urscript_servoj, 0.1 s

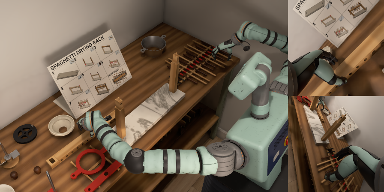R joints 10 94 32 122 128 -88 35, 438 -333 206, 0 0 -100, 87 50 0, 54, tips 13 6 105, 18 73 106, 3 72 105. L joints 87 67 -74 64 99 -55 32, 714 374 47, 0 0 -100, -100 5 0, 54, tips 13 -6 104, 18 -73 105, 4 -72 106. Torso joints 143. Base. Camera -93 906 1250, 45 -53 -72, -76 -65 1
servoj([0.1787, 1.6421, 0.5594, 2.1245, 2.2320, -1.5341, 0.6080]) # right
rq_move(84) # right
set_thumb([0.013, 0.006, 0.105]) # right
set_index([0.018, 0.073, 0.106]) # right
set_middle([0.003, 0.072, 0.105]) # right
servoj([1.5166, 1.1770, -1.2848, 1.1195, 1.7249, -0.9565, 0.5589]) # left
rq_move(86) # left
set_thumb([0.013, -0.006, 0.104]) # left
set_index([0.018, -0.073, 0.105]) # left
set_middle([0.004, -0.072, 0.106]) # left
set_torso([0.143])
set_base([0.000, 0.000, 0.0000])

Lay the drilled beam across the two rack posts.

servoj([0.1784, 1.6417, 0.5605, 2.1247, 2.2324, -1.5349, 0.6084]) # right
set_index([0.018, 0.073, 0.105]) # right
set_middle([0.003, 0.073, 0.105]) # right
servoj([1.4873, 1.1650, -1.2854, 1.1139, 1.7007, -0.9200, 0.5543]) # left
rq_move(87) # left
set_thumb([0.013, -0.007, 0.104]) # left
set_index([0.018, -0.072, 0.105]) # left
set_base([0.000, 0.000, 0.0001])
